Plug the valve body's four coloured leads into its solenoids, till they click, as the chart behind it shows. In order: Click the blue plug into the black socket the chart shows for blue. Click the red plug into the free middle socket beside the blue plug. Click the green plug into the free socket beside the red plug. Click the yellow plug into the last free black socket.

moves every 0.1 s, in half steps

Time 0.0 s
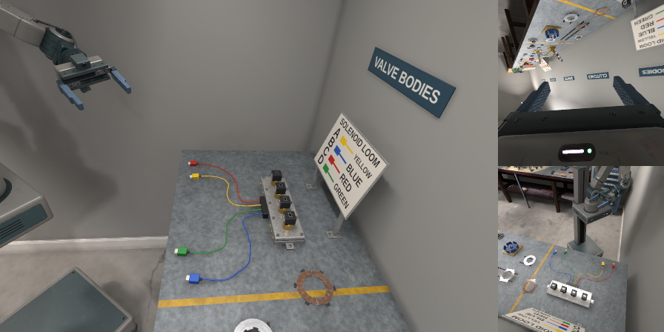C536 R418573408572532438567490573110e306510416

hold
B501500496
B505500485
B510500469
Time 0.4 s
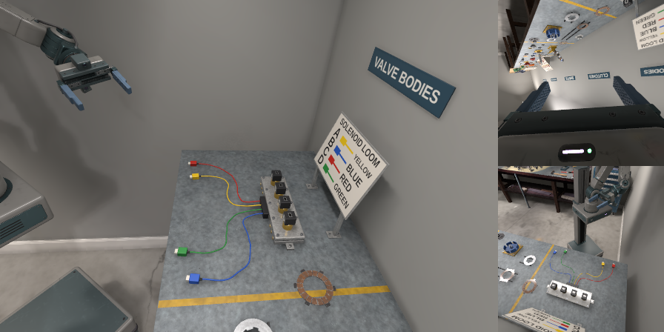C536 R420573407571532437569489572110e306510417

R503500501 B516499453
B520499440
R501500497 B523499431
B525498426
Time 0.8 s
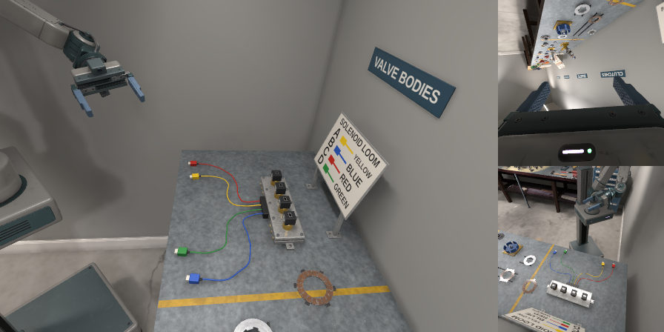C536 R430573397559532426580490559110e319509424

B526498422
B526498421
R502500499 B525498426
B523498433
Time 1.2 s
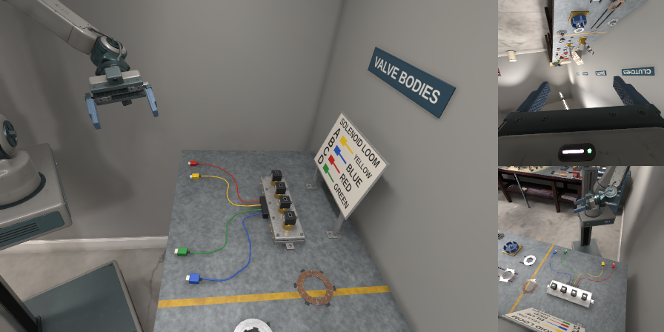C536 R441573381541532415591490540110e338509432

B519499443
R500500500 B515499456
B510499471
R498500501 B505499486
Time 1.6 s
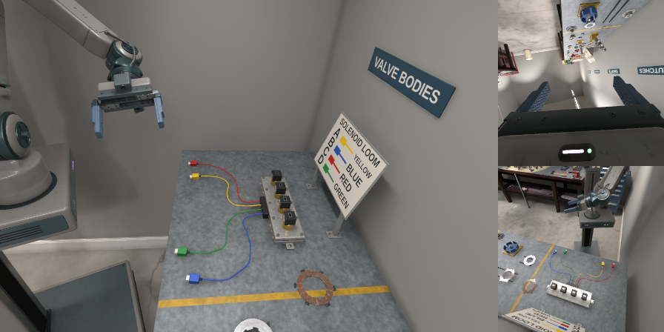C536 R445573372531533411595490530110e351509435

R499500503
hold
hold
hold
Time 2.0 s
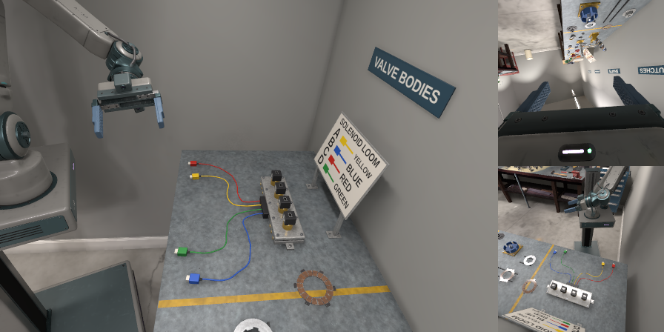C536 R445573372531532411595490530110e351510435

hold
hold
R509510496507506497460 B500500500
R520522492513512495460
R532536484521518493460
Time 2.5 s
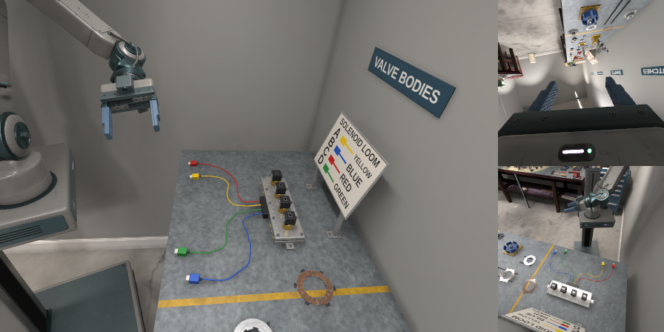C536 R447575372529536411596487525070e355509435

R539542484527522491474
R541546483528526490500
R542548482528528490500
R543548484528530490500
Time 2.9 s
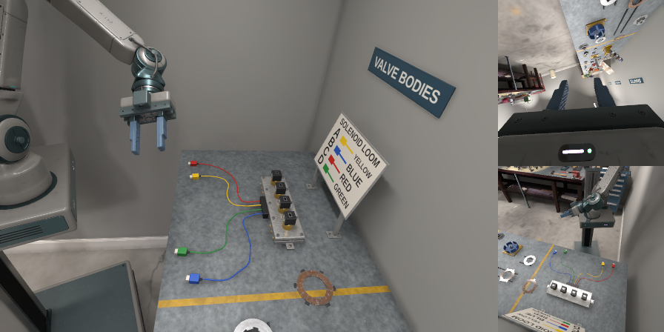C536 R455584368516550415597478505044e371510434

R541546485527530491500
R541546485525530492500
R541548485525530492500
R540548486523532493500
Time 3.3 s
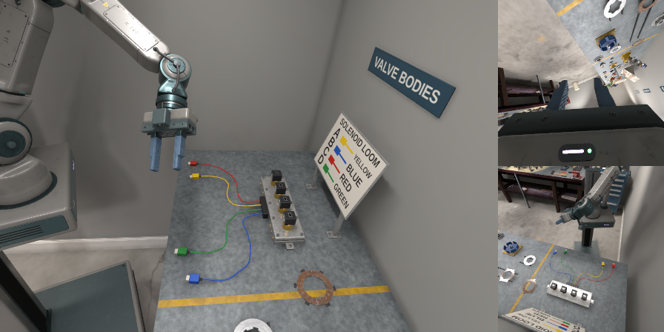C536 R463594365502564423594473479044e388515433

R540546486523534493500
R540546488521534493500
R540548486522534495500
R538548486520534496500
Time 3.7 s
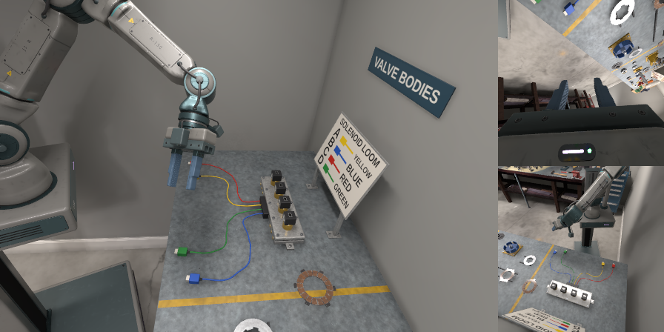C536 R471603362487575435585474453044e404522430

R538548486518536497500
R538548488516536498500
R538548486517536499500
R536548487515536500500
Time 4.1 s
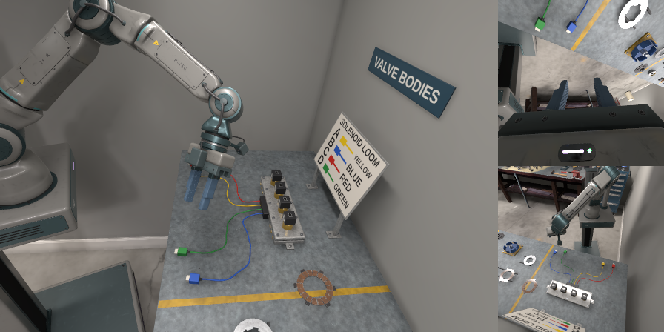C536 R479613359473582449569479431044e420531423

R534550488515538500500
R535552490513538501500
R534552488512538504500
R532552489512538504500
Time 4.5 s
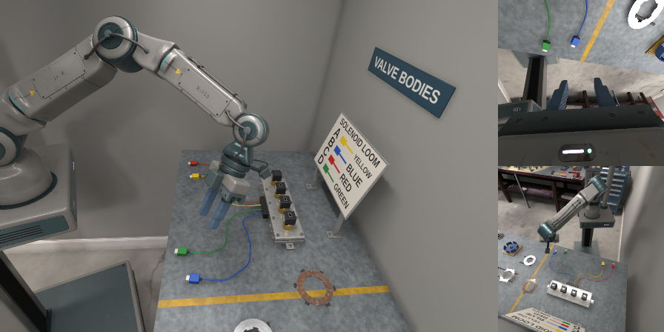C536 R486624357461585466548487413044e434544413

R528552490510538504500
R526554489509538507500
R522556491510538509500
R518558490510538509500
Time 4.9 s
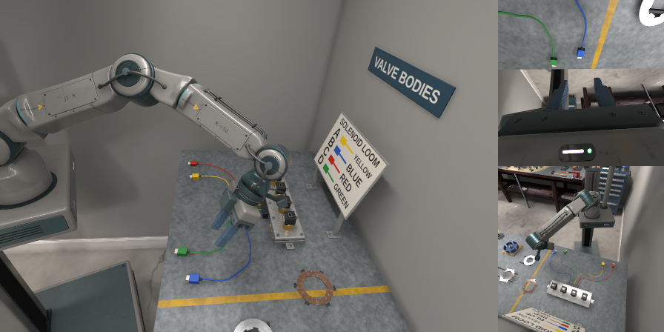C536 R491635355450585484523495403044e444559400

R512560493508536510500
R501566493505524507500e521568463
R495566493502512504500
R493542499
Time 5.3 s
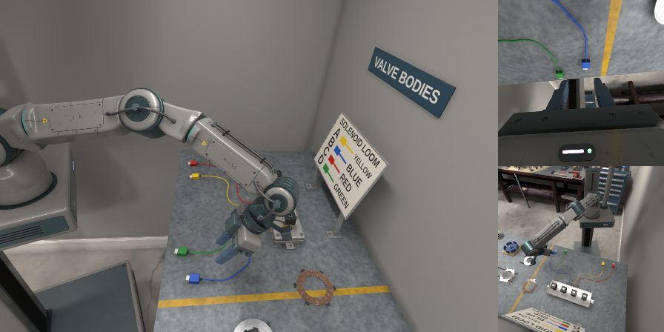C536 R492648353444583497505500400044e449573392

R497516499500502500500
hold
hold
hold
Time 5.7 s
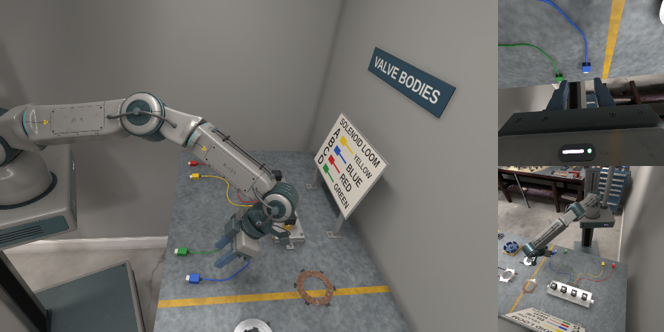C536 R492650353444583497504500400044e449574391

R478524490501504502500
R457552481502510504500
R445570477500512506500
R452568483500512504500
